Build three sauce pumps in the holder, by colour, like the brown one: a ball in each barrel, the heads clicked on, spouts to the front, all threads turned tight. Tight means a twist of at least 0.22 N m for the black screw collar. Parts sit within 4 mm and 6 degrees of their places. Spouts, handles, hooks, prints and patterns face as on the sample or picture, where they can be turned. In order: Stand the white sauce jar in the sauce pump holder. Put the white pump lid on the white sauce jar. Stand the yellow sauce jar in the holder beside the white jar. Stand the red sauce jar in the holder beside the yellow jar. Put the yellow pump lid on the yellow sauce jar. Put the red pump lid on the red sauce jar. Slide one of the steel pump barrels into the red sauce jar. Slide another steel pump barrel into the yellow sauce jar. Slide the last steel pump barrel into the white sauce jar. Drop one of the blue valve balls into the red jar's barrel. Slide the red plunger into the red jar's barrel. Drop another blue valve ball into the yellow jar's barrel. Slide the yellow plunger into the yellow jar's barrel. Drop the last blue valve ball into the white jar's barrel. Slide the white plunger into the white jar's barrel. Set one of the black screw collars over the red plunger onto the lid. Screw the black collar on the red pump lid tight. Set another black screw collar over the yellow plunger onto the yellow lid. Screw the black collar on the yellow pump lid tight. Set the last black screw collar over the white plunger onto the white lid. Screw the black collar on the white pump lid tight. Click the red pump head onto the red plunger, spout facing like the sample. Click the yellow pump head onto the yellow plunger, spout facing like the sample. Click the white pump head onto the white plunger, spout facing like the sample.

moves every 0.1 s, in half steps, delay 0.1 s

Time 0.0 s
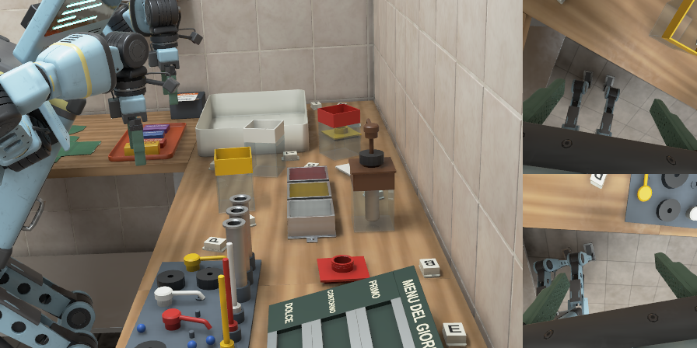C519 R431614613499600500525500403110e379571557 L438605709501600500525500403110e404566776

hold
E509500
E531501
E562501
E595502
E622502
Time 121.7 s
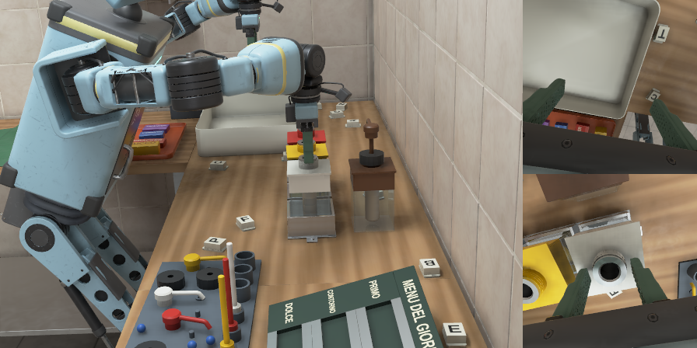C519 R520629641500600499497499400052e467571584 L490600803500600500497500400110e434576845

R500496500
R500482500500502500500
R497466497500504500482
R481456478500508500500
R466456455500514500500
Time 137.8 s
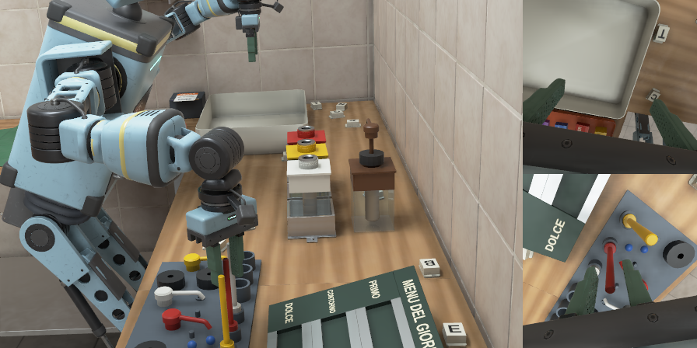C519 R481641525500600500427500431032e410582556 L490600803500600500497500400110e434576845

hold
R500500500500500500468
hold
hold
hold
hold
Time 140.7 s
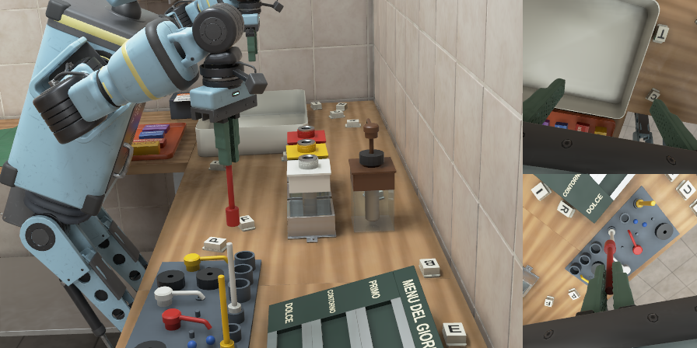C519 R485595545500600500442500419009e416573557 L490600803500600500497500400110e434577845

R528496606500488500500
R529500608502488499500
R528500606502488499500
R526500607502488499500
R527498609502488499500e537468514
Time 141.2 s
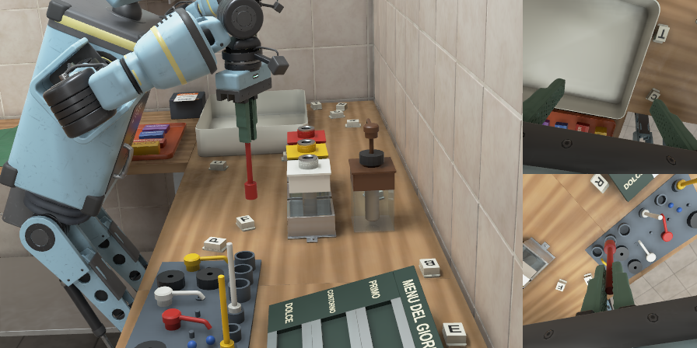C519 R492594574500600499452499412009e423569559 L490600803500600500497500400110e434577845

R529498608502488499500
R529498608500490500500
R527500609500488500500
R526500607502488499500
R526498607502488499500e558466535
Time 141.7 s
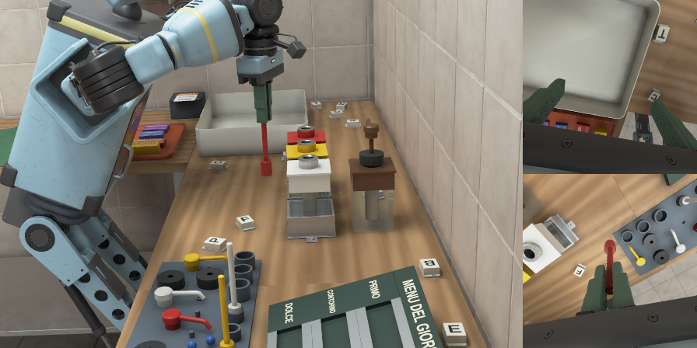C519 R499594604500600499462499408009e438560566 L490600803500600500497500400110e435577845

R526500607502488499500e560462543
R528498606499488498500
R528498606500490500500
R526498607502490499500
R526500605502488499500e560474564
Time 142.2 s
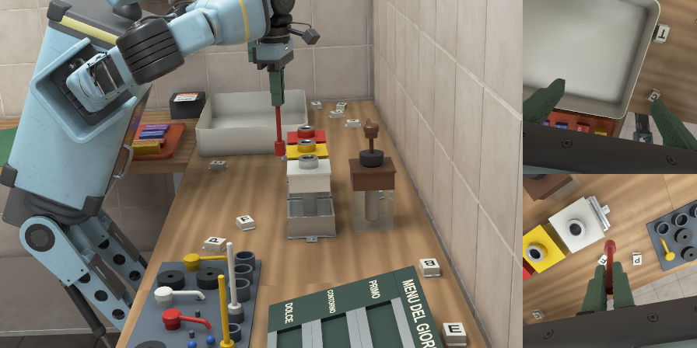C519 R506594634499600500472499404009e455552580 L490600803500600500497500400110e435577845

R526500607502488499500e558472573
R524500607500488500500 Le499492502
R526500607499488498500
R526498607501488498500
R524500607502488499500e544488589
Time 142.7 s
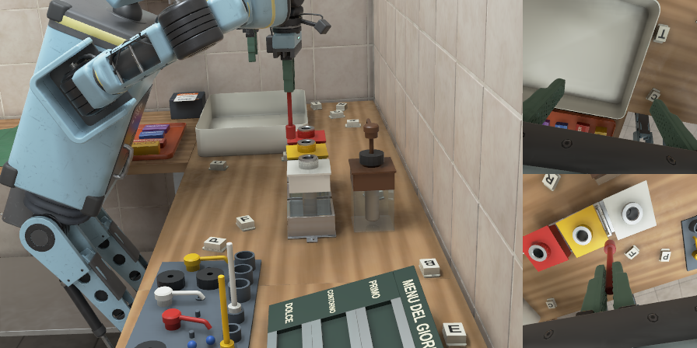C519 R513594663500600500483500401009e471546602 L490600803500600500497500400110e434576845

R526500607500488500500e536482598
R526498605499490498500
R525500601499490498500
R521500590502490499500
R517500566502492499500
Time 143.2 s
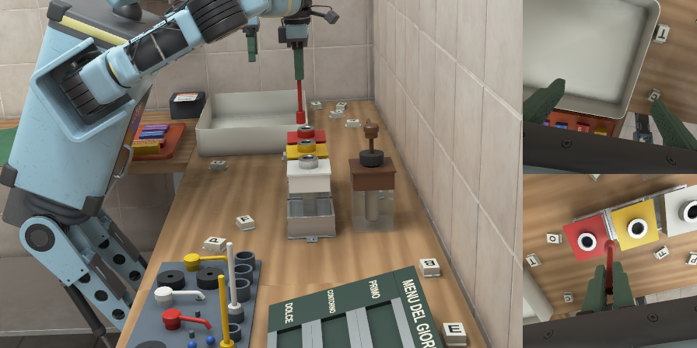C519 R520594692500600499494499400009e480545628 L490600803500600500497500400110e434576845

R510500541
R504500520500498500500
R501500504500498500500
hold
hold
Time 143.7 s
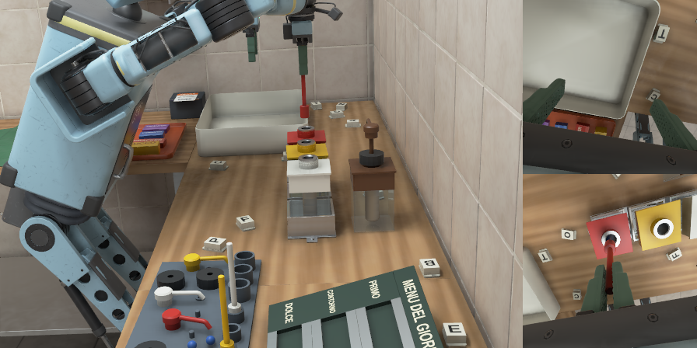C519 R522594700500600500497500400009e481546634 L490600803500600500497500400110e434576845

R500512500
R500524500
R500528500
R500524500
R499522498499500498500e501502498
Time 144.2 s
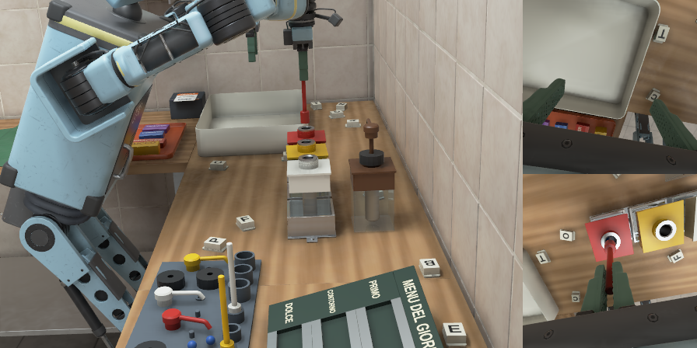C519 R522599700500600500497500400009e482548633 L490600803500600500497500400110e434576845

R500526500e501504496
R500538500e506512498
R500554500498500501500
R502566499
R502568499500500500500
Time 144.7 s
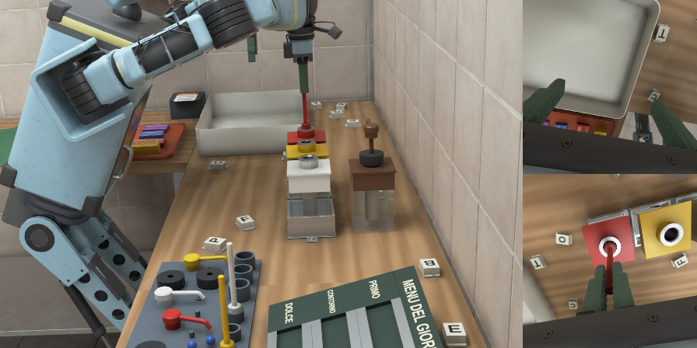C519 R521609700501600499497499400009e483552633 L490600803500600500497500400110e434576845

R500564500
R500554500
R502544499
R502532499
R502528499
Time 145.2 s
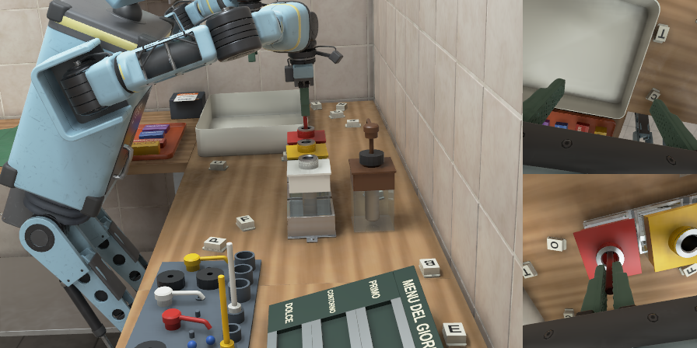C519 R521622700501600500497500400009e485558632 L490600803500600500497500400110e434576845

R502524499
R502516499
hold
hold
R500506500
R500504500498500499519
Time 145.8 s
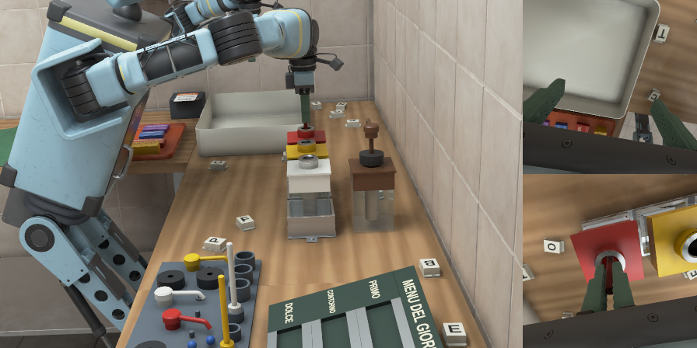C519 R521624700501600500497500400009e485559632 L490600803500600500497500400110e434576845

hold
R502502501500500500500
hold
R500496500
R498482501
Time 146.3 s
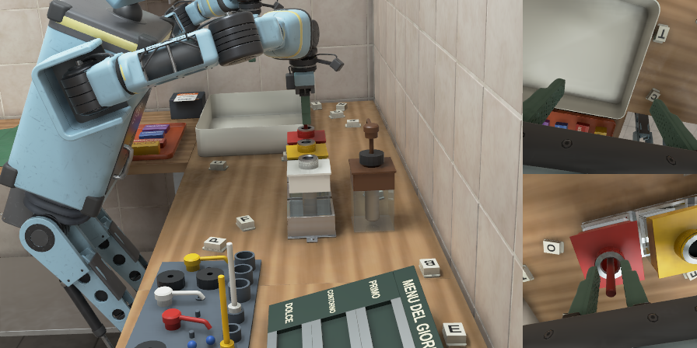C519 R522625700501600499497499400028e485559632 L490600803500600500497500400110e434576845

R498462501
R500434500500506500500e487464499
R499414496502514499500e482452497
R486410481502524499500
R475428457502534501500
